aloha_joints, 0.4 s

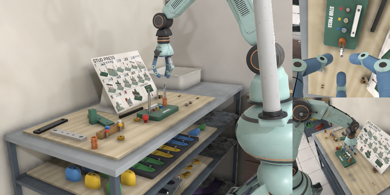R joints 2 12 108 0 52 18, 427 -19 189, -1 0 -100, 94 -35 -1, 33, tips 0 -25 147, 21 12 146, -21 13 147. Torso joints 249. Base. Camera -271 1201 441, 53 -81 -25, -84 -55 -3
[0.041, 0.210, 1.882, 0.005, 0.905, 0.313, 0.23, 0.000, -0.025, 0.147, 0.021, 0.012, 0.146, -0.021, 0.013, 0.147, 0.249, 0.000, 0.000, 0.000]

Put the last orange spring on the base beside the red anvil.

[0.040, 0.211, 1.882, 0.004, 0.905, 0.316, 0.23, 0.000, -0.025, 0.147, 0.022, 0.012, 0.146, -0.021, 0.013, 0.147, 0.249, 0.000, 0.019, 0.000]
